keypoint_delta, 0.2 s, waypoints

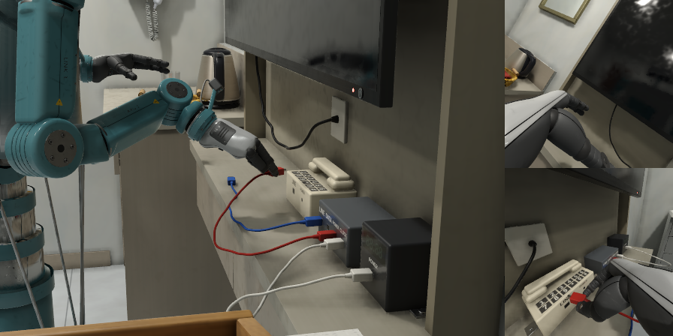R 32 321 1236, 61 70 37, 52 0 -85, 5, tips 15 32 124, 16 60 126, 7 45 63. L -242 177 1595, 85 18 -49, -51 11 -85, 96, tips 15 12 123, 21 -106 124, 4 -106 125. Base. Camera 405, 0 25 97, 100 0 0

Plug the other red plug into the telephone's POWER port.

R501502491516501473505501478t501508498i501491497m500500500 L500500500 B500499500
